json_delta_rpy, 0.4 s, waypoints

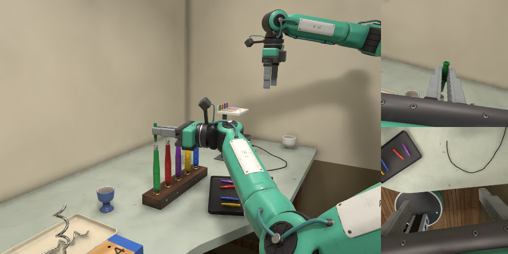R 561 -424 1145, 0 0 -100, 0 -100 0, 110. L 794 -46 1032, 99 13 0, 13 -99 0, 10. Camera 356 640 1239, 43 -87 -24, -90 -44 1

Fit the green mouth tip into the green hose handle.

{"right": {"position": {"x": 0.1, "y": 0.2, "z": -0.1}, "rotation": {"roll": -0.1, "pitch": -0.1, "yaw": 0.0}}, "left": {"position": {"x": 0.3, "y": -2.3, "z": -11.5}, "rotation": {"roll": -0.1, "pitch": 0.7, "yaw": 0.0}, "grip": 0.00}}
